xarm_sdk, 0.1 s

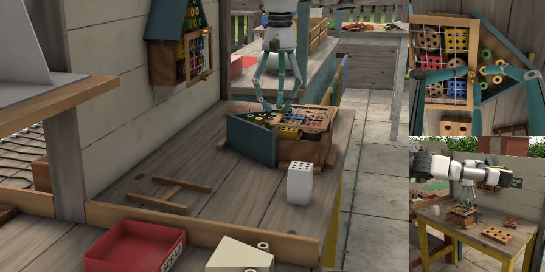R 442 -306 976, 0 0 -100, 61 -80 -1, 32, tips 0 -23 200, 19 11 199, -19 11 200. Base. Camera 738 821 1310, -9 -94 -34, -99 10 -2
arm.set_servo_cartesian([441.8, -306.1, 976.4, -179.6, 0.0, 37.3])
arm.set_gripper_position(155)
arm.move_thumb(0.0, -23.0, 199.8)
arm.move_index(19.5, 10.8, 199.0)
arm.move_middle(-18.8, 11.2, 199.6)
base.move(0.0, 0.0, 0.0)

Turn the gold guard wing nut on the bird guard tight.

arm.set_servo_cartesian([438.6, -310.0, 976.1, -179.6, 0.1, -2.2])
arm.set_gripper_position(153)
arm.move_thumb(0.0, -22.1, 199.8)
arm.move_index(19.5, 10.9, 199.0)
arm.move_middle(-18.5, 11.0, 199.7)
base.move(0.0, 0.2, 0.0)
